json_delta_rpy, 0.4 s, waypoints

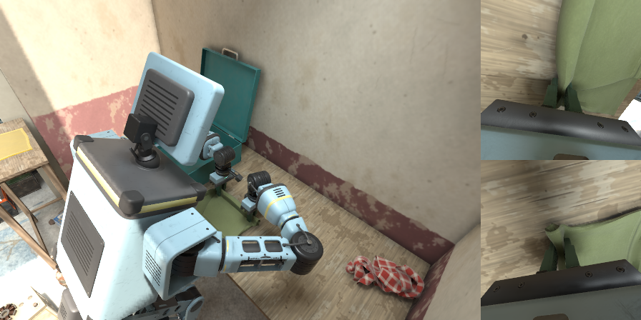R 421 -168 22, -13 0 -99, -99 -1 13, 15. L 418 26 25, -14 -1 -99, -99 1 14, 14. Base. Camera -77 -587 924, 53 53 -66, 72 -70 2

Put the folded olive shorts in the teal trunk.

{"right": {"position": {"x": -3.0, "y": -0.4, "z": 16.5}, "rotation": {"roll": -0.2, "pitch": -0.8, "yaw": 0.0}, "grip": 0.07}, "left": {"position": {"x": -4.9, "y": 1.6, "z": 14.7}, "rotation": {"roll": 0.5, "pitch": -1.5, "yaw": 0.0}, "grip": 0.06}, "base": {"forward": -0.1, "left": 0.1, "turn_left": 0.0}}
